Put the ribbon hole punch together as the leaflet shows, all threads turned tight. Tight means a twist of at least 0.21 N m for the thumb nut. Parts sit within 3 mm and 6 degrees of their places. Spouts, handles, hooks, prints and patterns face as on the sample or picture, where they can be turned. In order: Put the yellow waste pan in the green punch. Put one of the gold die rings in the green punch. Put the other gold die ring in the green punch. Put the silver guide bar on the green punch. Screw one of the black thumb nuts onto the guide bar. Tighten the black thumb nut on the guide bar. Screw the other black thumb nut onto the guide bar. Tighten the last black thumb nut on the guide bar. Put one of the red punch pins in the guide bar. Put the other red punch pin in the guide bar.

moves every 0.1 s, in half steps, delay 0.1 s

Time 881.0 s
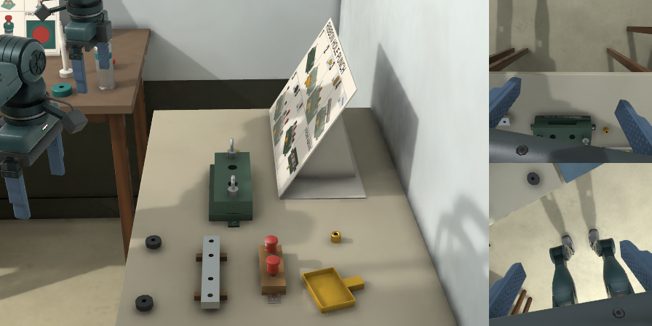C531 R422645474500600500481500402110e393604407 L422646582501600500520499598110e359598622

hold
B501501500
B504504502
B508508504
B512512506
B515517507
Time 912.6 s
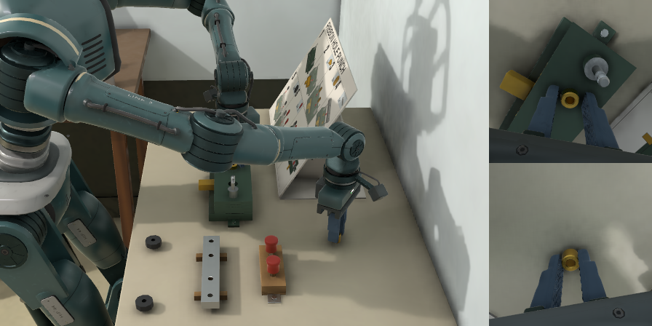C531 R545712534499600499452499412019e486633495 L493700586500600500593499537029e476626656

R500490500 L500492500
R497478502 L500476503
R483464510502504499504 L497454512
R464454522500510500500 L493440528
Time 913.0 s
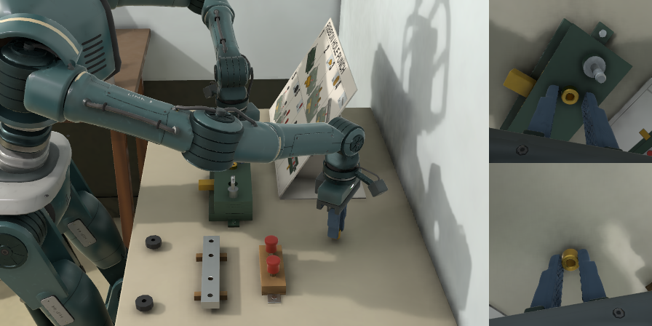C531 R544709535499600499452499412019e486632494 L493697587500600500593500537029e476625657

R442452536500518500500 L486432558e472454559
R423456551501522502500 L479432588500500500540
R412464556501524502500 L473440608500500500540
R409470559500526503500 L469450616500500500540
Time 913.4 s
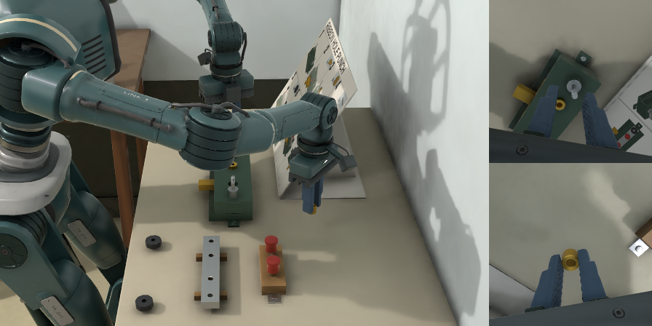C531 R530698544500600500441500420019e486627487 L489682602501600500593499537029e469616669

R407478560498528501500 L469458618501500502540
R407482563500528500500 L470464620501500502540
R407490563501528502500 L471468622498500501540
R411494557501526502500 L470472620501500502540
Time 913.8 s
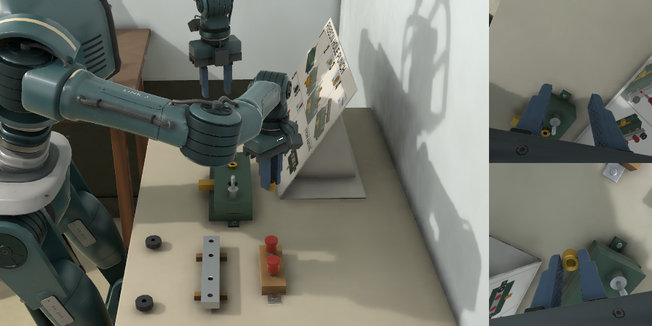C531 R508694559500600500424500436019e487626489 L481672631501600499593499538052e439611693

R424502549500522500500 L474480605501500502540
R442508539500518500500 L479484586500500500540
R461514524501512502500 L486490561500500500540
R480514513501506502500 L492494536501500502539
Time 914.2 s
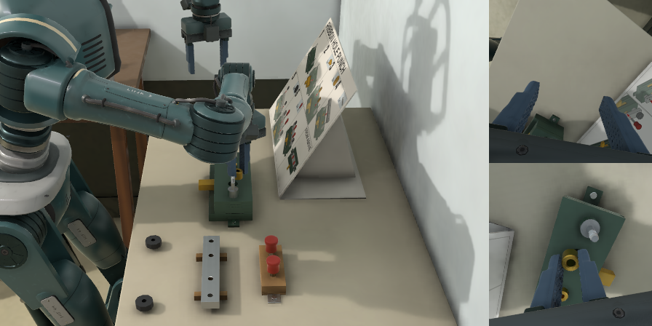C531 R494695567500600500416500446019e487629494 L476669650501600499593500537079e419611699

R494510505 L496498515
hold
R500500500
hold
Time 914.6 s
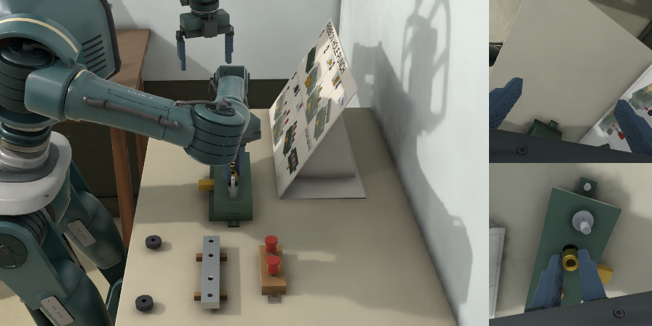C531 R493696568500600500415500447019e487630495 L476668652500600500593500537109e417611699

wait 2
R500502500
R502506499
R502510499
R502510499
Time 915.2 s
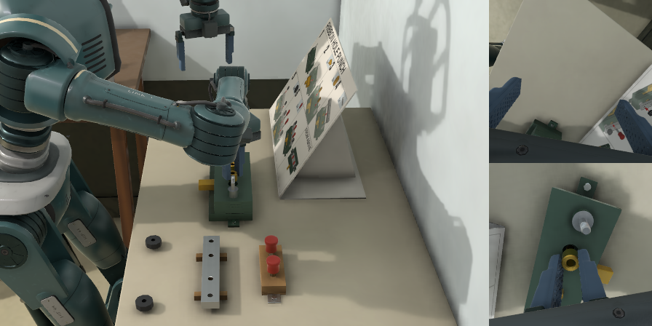C531 R493697568500600500415500447019e487630495 L476668652500600500593500538109e417611699

R500510500
R498508501
R500506500
R500506500
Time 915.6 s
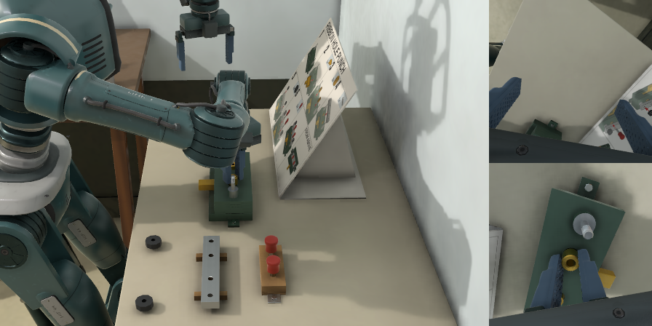C531 R493699568500600500415500447019e487631495 L476668652500600500593500538109e417611699

R500506500
R500506500
R500506500
R500506500
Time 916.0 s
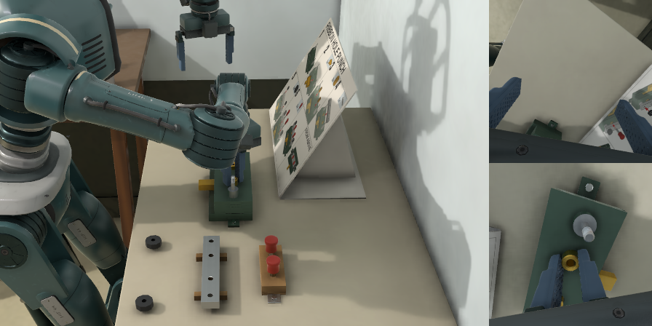C531 R493700568500600500415500447019e487631495 L476668652500600500593500538109e417611699

R500506500
hold
hold
R500502500500500500510
hold
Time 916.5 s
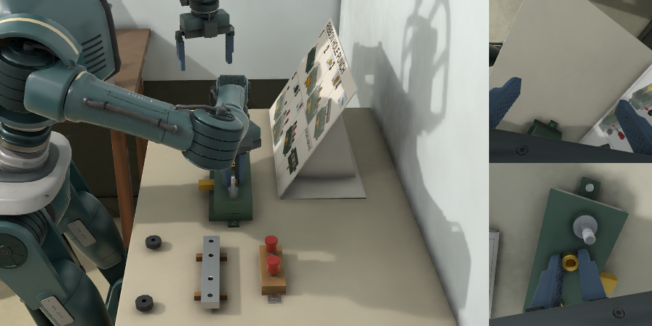C531 R493701568500600500415500447019e487632495 L476668652500600500593500538109e417611699

hold
hold
R501500502
R501492502
R500478500
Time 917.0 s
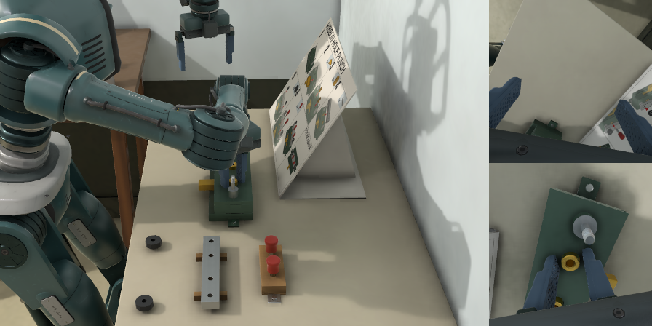C531 R493701568500600500415500447029e487632495 L476668652500600500593500538109e417611699

R499460496
R496448485498504501500
R494440459498510501500
R489440433500516500525
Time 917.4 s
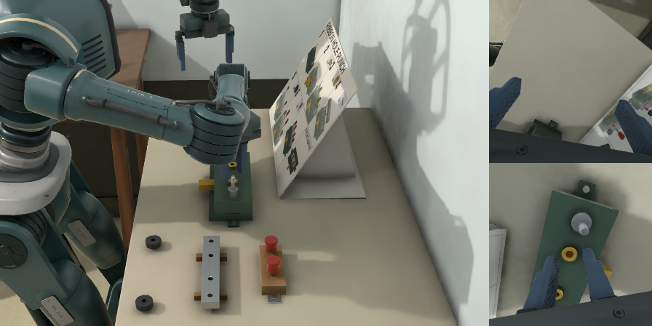C531 R493693567499600500414499448029e487628493 L476668652500600500593500538109e417611699

R485462411500522500500
R483486398500526500500e464480402
R484506392500526500500
R482518393498526501500
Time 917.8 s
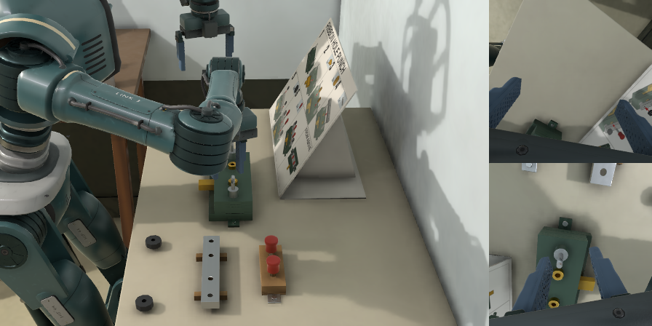C531 R490685545500600500406500465053e479622469 L476668652500600500593500538109e417611699

R482528393498526501500
R483534398500524500500
R484540402500524500500
R487544410498522501500
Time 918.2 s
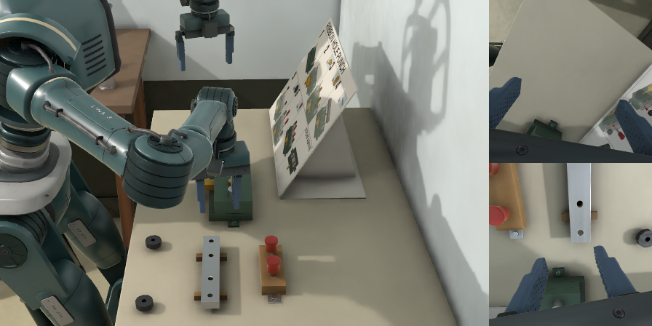C531 R486691522500600500401500483054e463623450 L476668652500600500593500538109e417611699

R489544426498518501500
R491538444500514500500
R495530466
R498520484
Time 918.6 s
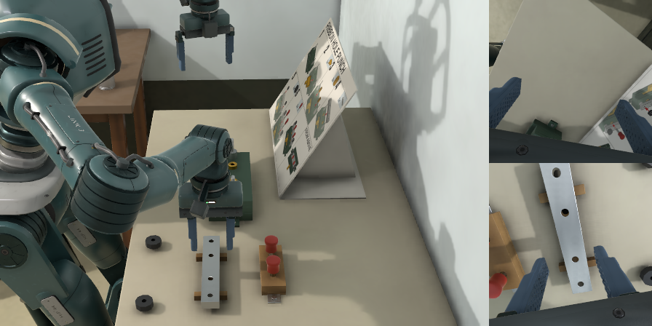C531 R484699508500600500400500495054e454624443 L476668652500600500593500538109e417611699

R499510496498502501500
hold
hold
R500502500
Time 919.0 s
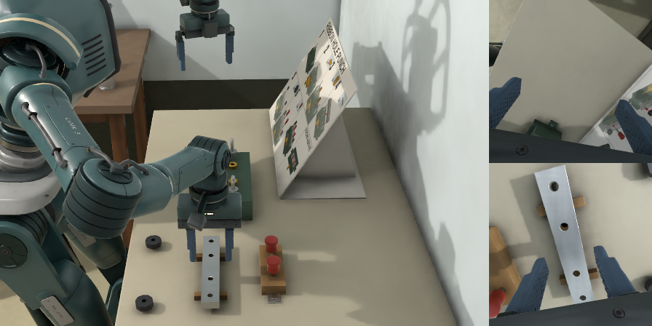C531 R484702506499600499400499497054e453624442 L476668652500600500593500538109e417611699

R500510500
R500520500
R501526502
R500530500
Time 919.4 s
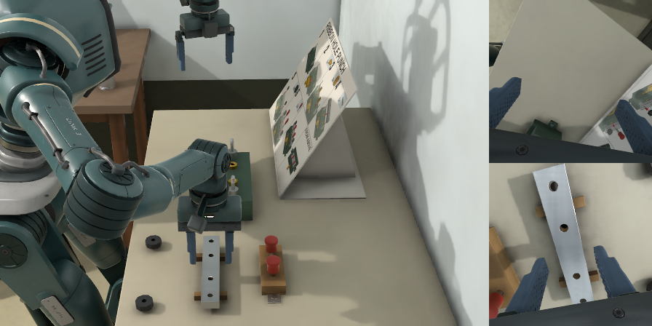C531 R484704506499600499400499497054e453625443 L476668652500600500593500538109e417611699

R500528500
R500522500502500499473
hold
R500502500
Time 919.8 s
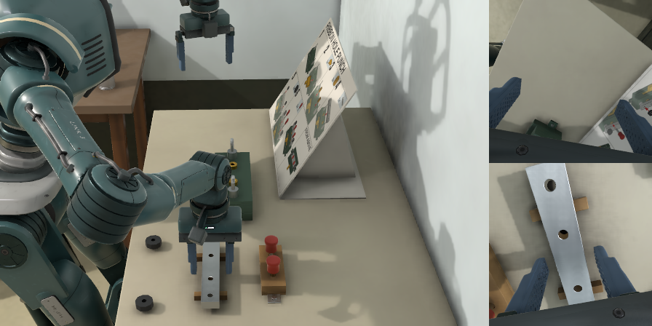C531 R484710506500600500400500497046e454628444 L476668652500600500593500538109e417611699

hold
R500500500
hold
R500498500500500500493
R500488503
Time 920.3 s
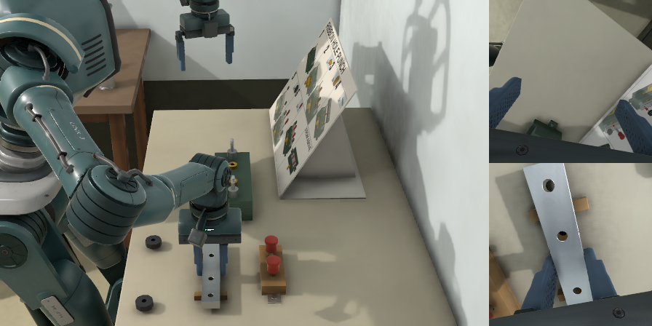C531 R484710506500600500400500497032e454628444 L476668652500600500593500538109e417611699

R497476510e507488502
R491462532e521486512
R485450559e536494525
R485442586
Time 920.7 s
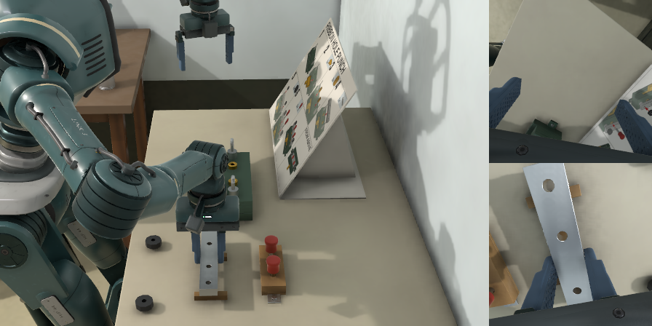C531 R482704511500600500400500497031e456626444 L476668652500600500593500538109e417611699

R489442606
R496446618
R506448621500500500500
R513454620
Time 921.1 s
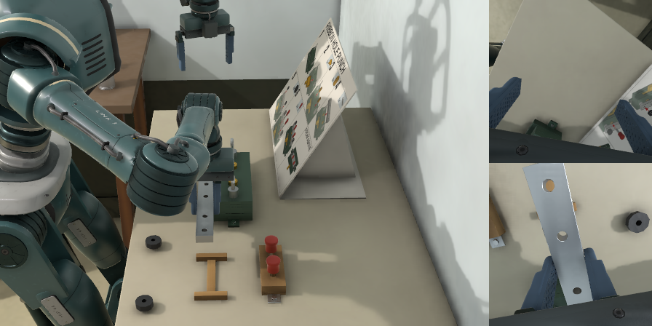C531 R481692535500600499400500497031e471627458 L476668652500600500593500538109e417611699

R521458622500500500504e566490618
R531466622
R538472617
R540488600
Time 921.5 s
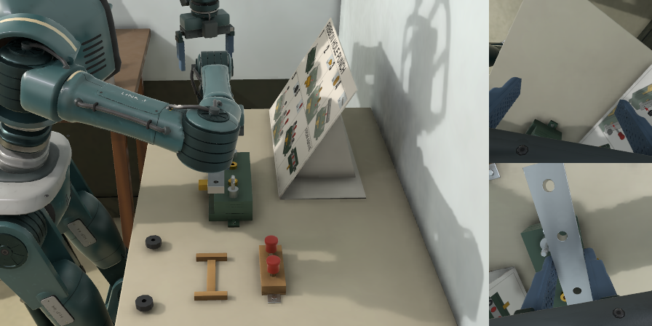C531 R487683564499600499400499497031e487626491 L476668652500600500593500538109e417611699

R539502578
R526514548
R514518522
R505514506
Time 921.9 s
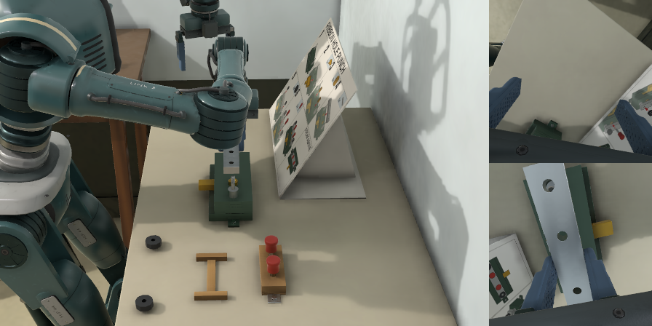C531 R493685576499600499400499497031e489626502 L476668652500600500593500538109e417611699

hold
hold
hold
R502500499
R502506499
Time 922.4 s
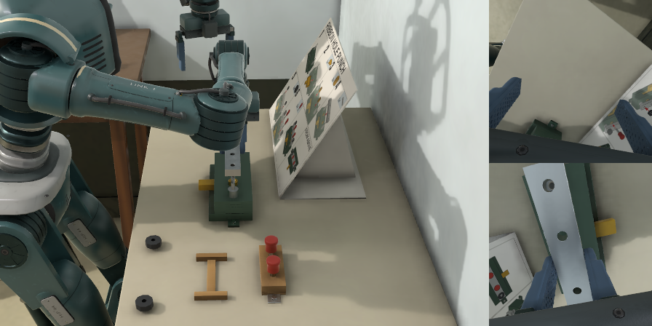C531 R493686576500600500400500497031e489627503 L476668652500600500593500538109e417611699

R499508498
R499508498
R500506500
R500506500
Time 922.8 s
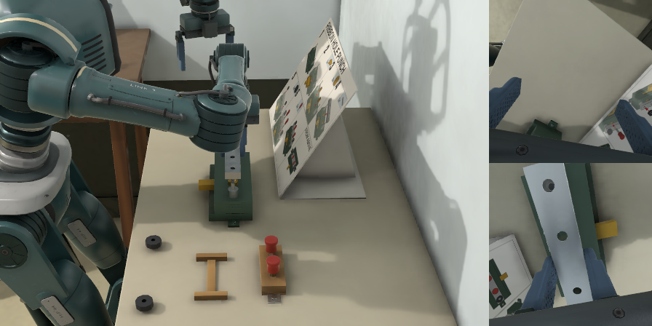C531 R493689576500600499400500497031e488628502 L476668652500600500593500538109e417611699

R500508500503500500500
R502508499505500504500
R503508498504500505500
R502508499504500505500
